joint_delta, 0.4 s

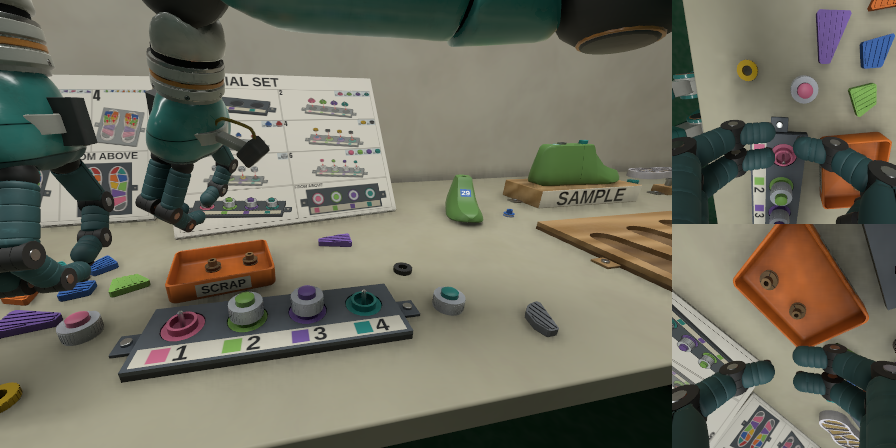R joints 91 28 -67 84 62 -78 -72, 568 49 935, 39 15 -91, -79 57 -24, 14, tips 0 -16 130, 12 15 131, -12 15 131. L joints 86 53 -67 106 -93 90 66, 451 126 929, 0 -1 -100, 100 -7 0, 13, tips 0 16 130, 12 -15 130, -12 -14 130. Torso joints 468. Base. Head -16 22. Camera 197 -25 1055, 89 -25 -37, -27 -96 0

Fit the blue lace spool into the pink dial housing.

R499514501514519490476499t500500500i500500500m500500500 L500499500500500500501501t500499500i500500500m500501500 B500500500 E502500
